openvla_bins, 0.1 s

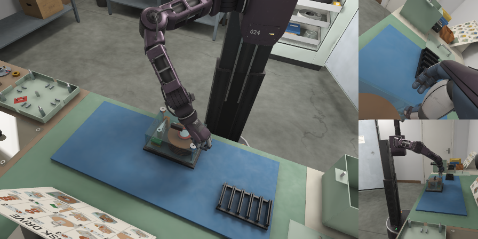R 72 87 827, -6 67 74, 82 45 -34, 30, tips 13 18 104, 20 60 105, 6 60 105, -8 33 55, -18 33 50. Base. Camera 799, 5 -67 -74

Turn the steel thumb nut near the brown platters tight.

124 126 130 128 128 128 93 128 128 128 128 128 128 128 128 128 128 128 128 128 128 128 128 128 128
